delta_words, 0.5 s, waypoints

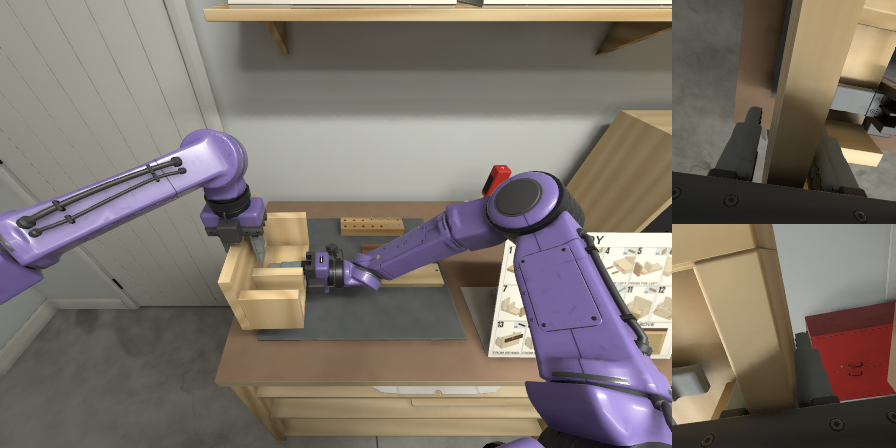R -139 495 365, -100 0 -2, 0 100 0, 22. L -174 404 347, 0 100 0, 100 0 2, 40. Base. Head -15 43. Camera 655, 0 68 73, 100 0 0

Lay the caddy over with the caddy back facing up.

R right 1 up 2 near 1 tipaway 0 close 22 L near 1 cw 1 close 40 B500500500
